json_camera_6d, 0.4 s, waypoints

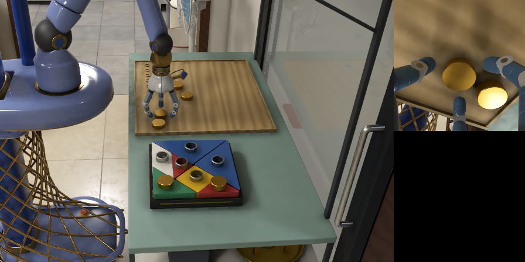R -124 -72 1691, -4 82 58, 7 58 -81, 66, tips 0 -41 147, 35 20 147, -35 21 147. Base. Camera 1796, 5 -82 -58
{"arm": {"position": [-0.124, -0.072, 1.691], "rotation": [0.997, -0.004, 0.079, 0.067, 0.577, -0.814], "gripper": 0.066, "thumb": [0.000, -0.041, 0.147], "index": [0.035, 0.020, 0.147], "middle": [-0.035, 0.021, 0.147]}, "base": [0.000, 0.000, 0.000]}

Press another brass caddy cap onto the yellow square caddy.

{"arm": {"position": [-0.124, -0.066, 1.696], "rotation": [0.997, -0.004, 0.079, 0.066, 0.578, -0.814], "gripper": 0.036, "thumb": [0.000, -0.025, 0.147], "index": [0.021, 0.013, 0.147], "middle": [-0.021, 0.013, 0.147]}, "base": [0.000, 0.000, 0.000]}
